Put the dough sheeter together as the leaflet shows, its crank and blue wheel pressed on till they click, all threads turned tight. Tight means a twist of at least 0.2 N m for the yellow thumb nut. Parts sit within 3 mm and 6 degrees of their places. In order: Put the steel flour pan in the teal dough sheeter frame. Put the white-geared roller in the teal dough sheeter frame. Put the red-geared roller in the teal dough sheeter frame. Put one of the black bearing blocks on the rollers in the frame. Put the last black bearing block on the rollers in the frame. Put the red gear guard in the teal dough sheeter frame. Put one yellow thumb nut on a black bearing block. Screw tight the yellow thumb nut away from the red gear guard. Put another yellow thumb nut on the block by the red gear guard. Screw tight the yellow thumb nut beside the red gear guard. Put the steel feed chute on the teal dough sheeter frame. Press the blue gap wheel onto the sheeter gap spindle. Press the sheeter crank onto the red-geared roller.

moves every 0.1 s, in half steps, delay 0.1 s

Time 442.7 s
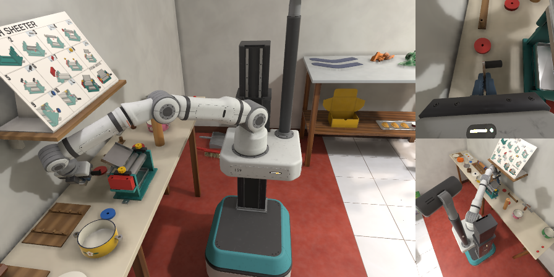C530 R375660467496576565600498508005e458597474

R523426526546452494500
R524432547530456498500
R522442559516460500500
R522450572503460500500
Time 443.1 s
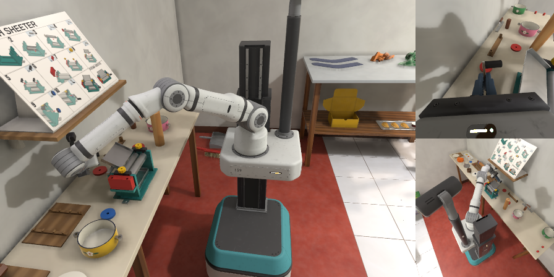C530 R380647473474555579592489537005e469577476

R524458581496460502500
R531468592490460500500
R538482600487458497500
R549502601486454492500
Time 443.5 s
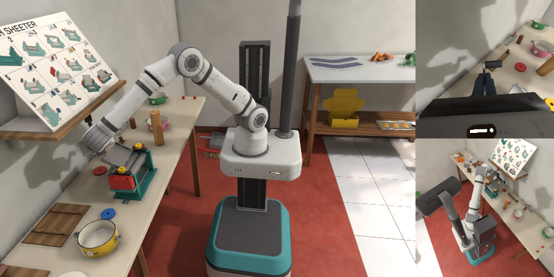C530 R384639487455557569580491559005e480560488

R563520600486450489500
R583538585487448487500
R596550569487448487500
R602554546489452491500
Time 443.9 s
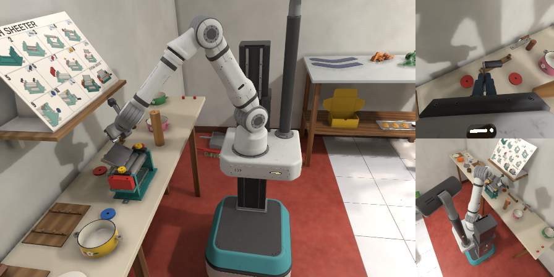C530 R396642506439565545555493583005e498544506

R597550526489458494500
R582540510493466497500
R564530497496474499500
R547522484497480500500
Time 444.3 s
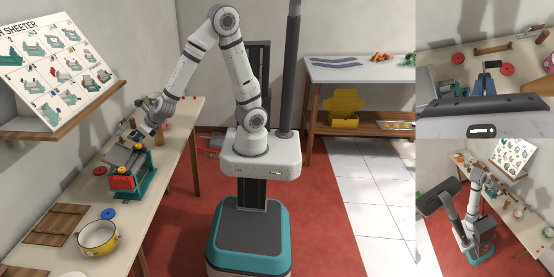C530 R417652513432571520526498597005e513537516

R533516472497486500500
R517510470497490500500
R504506475
R498502486
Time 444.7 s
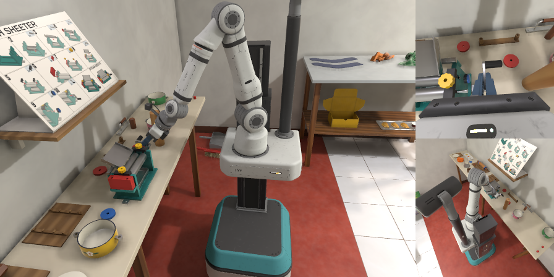C530 R422655508431571513517500598005e515537516

hold
hold
R500498500
hold
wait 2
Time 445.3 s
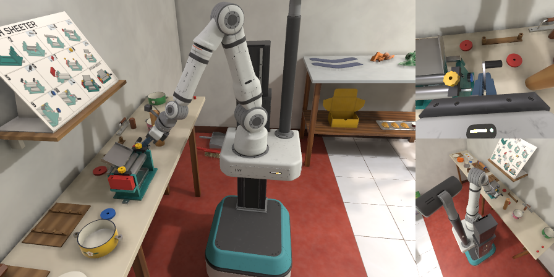C530 R422655507430571512517500599005e515537515

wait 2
R500500497
R501500493
R502498488
R502498488
R499498489
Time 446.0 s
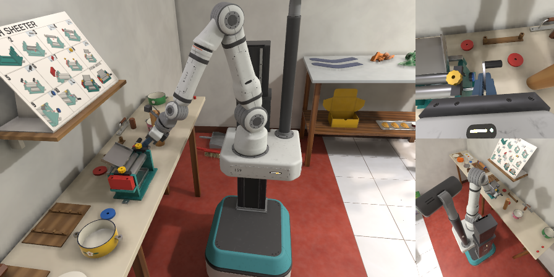C530 R422655505430571512517500599005e515537515

R497500487
R497500487
R499500489
R497500487
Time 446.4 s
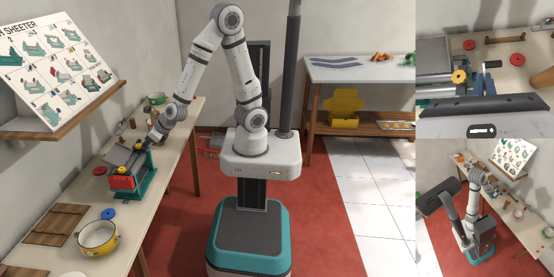C530 R422655503431571512517500599005e514537514

R496500486
R497498487
R497500487
R499500489
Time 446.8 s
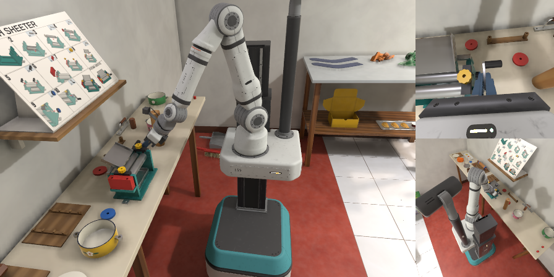C530 R422655500430571512517500599005e513538513

R499500492
hold
hold
R499500502
R501500506
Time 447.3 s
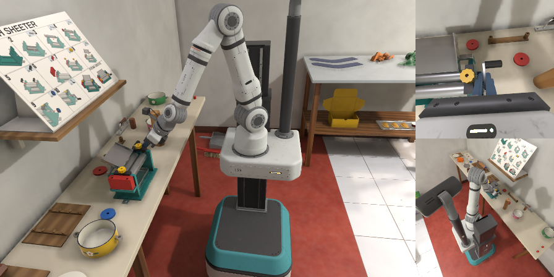C530 R421655499430571512517500599005e513538513

R499500507
hold
R499500504502502501500
hold
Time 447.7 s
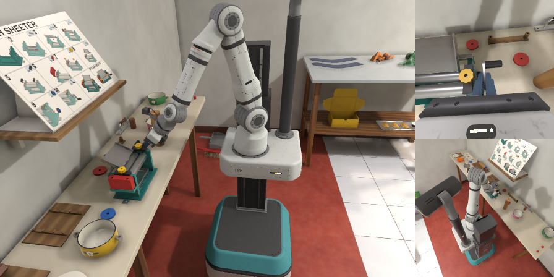C530 R422655500430571512516500599005e513538513

hold
hold
R500500500500500500500
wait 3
R500500500500500500510
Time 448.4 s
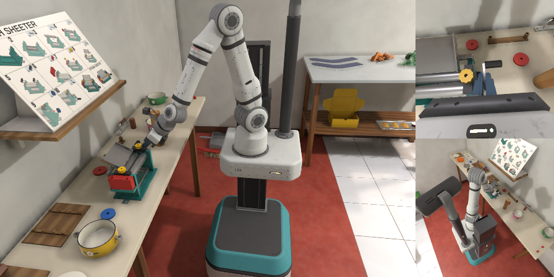C530 R422655500430571512517500599005e513538513

R500500500500500500507
hold
hold
R503496500
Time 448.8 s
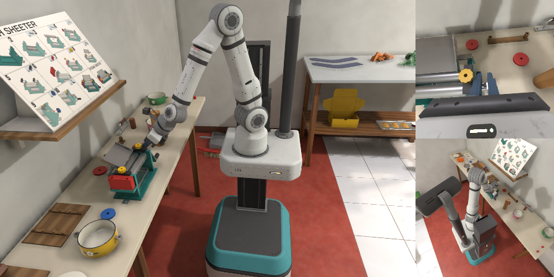C530 R422655500430571512517500599012e513538513

R512488502
R523478500
R535464495
R539460493
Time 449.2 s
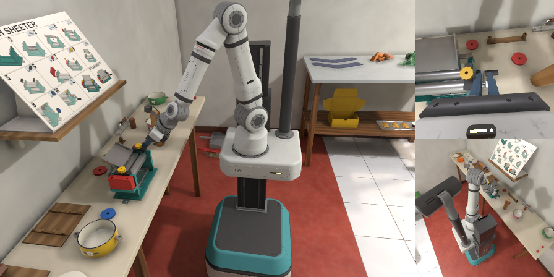C530 R425651499430571512517500599012e520536515

R532468495
R520482498500502500500
hold
R503498500
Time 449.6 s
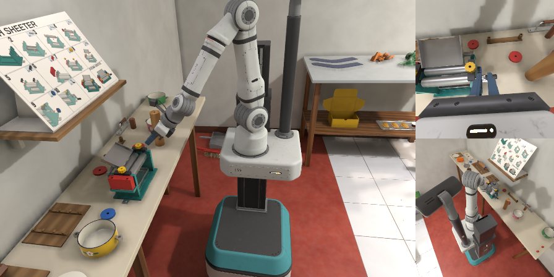C530 R430646499430570512517500599012e527535518

R500500500
hold
hold
hold
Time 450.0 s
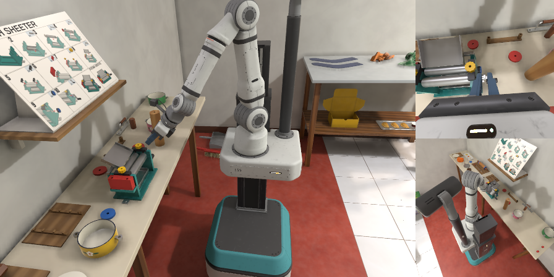C530 R430646499430570512517500598012e527535518

hold
hold
hold
hold
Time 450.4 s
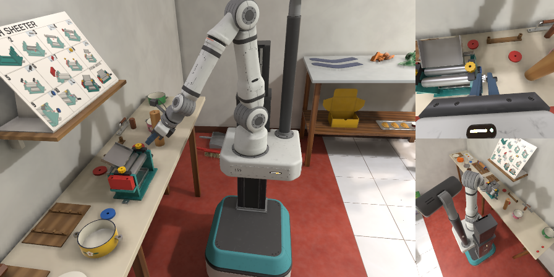C530 R430646499430570512517500598012e527535518

R502496501500500497540
R503494503501500496540
R505488507499500492540
R507484508499500489540
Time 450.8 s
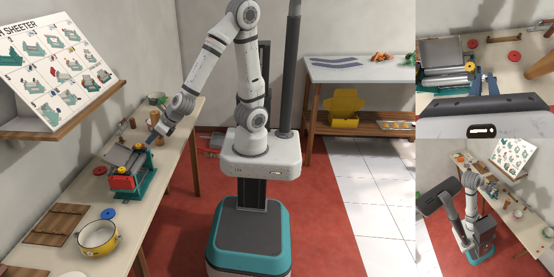C530 R431646499432572513517499598018e528535518

R507478511498500486537
R508474512498500483500
R504470514497500482500
R506468518496500479500
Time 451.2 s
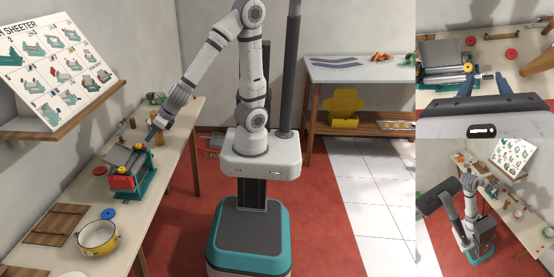C530 R432641501439578512517499598054e533535521

R508464519496500476500
R509462518494500475500
R509462518494500475500
R509464518495498478500
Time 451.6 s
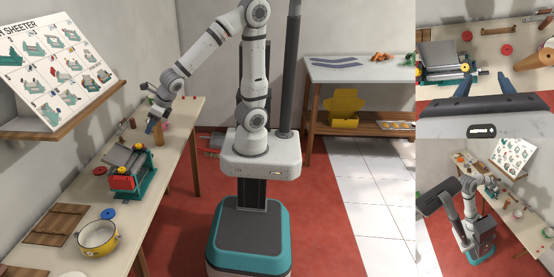C530 R433633506453588509518500598059e539534523

R507470513497498482500
R505478509497500487500
R502490504
R500498503500500497500
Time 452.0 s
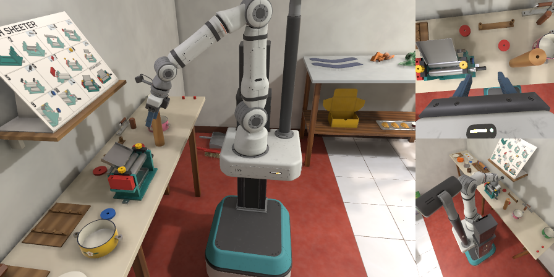C530 R434628508462592507517500598059e539534523

R502500501
hold
hold
hold
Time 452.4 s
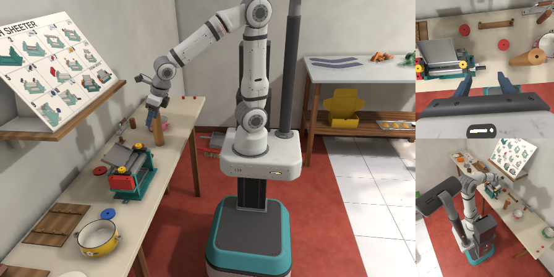C530 R434628508462592507517500599059e539534523

hold
hold
hold
hold
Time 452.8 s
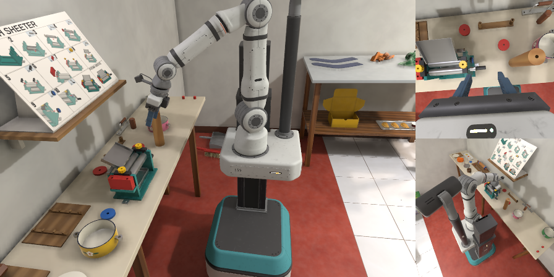C530 R434628508462592507517500599059e539534523

hold
hold
hold
hold
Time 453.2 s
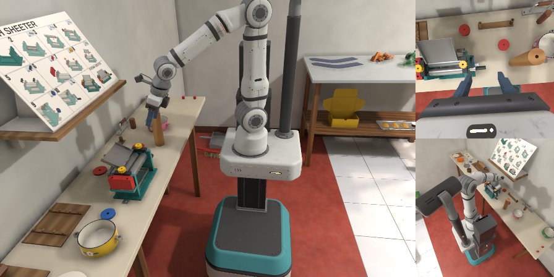C530 R434628508462592507517500599059e539534523

done
